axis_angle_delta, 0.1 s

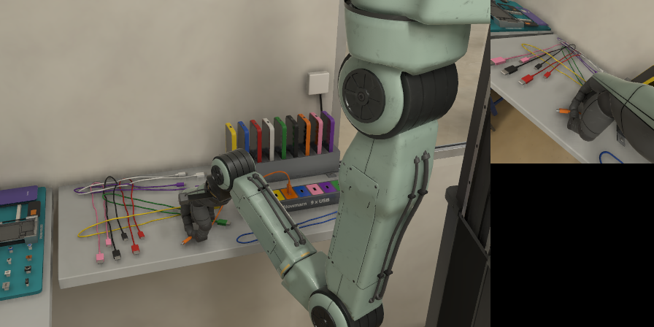R 383 -391 857, 11 5 -99, 41 -91 0, 0, tips 19 51 129, 25 62 132, 8 54 75, -14 52 67. Camera 285 672 1612, -2 -88 -47, -100 2 -1

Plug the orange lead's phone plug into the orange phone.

position: 0.0 0.0 -0.7; rotation: -0.53 0.03 0.84 0.1; thumb: 0.6 1.7 -1.0; index: 0.4 -1.7 -1.2; middle: 0.0 0.0 -0.2; ring: 0.0 0.1 -0.3
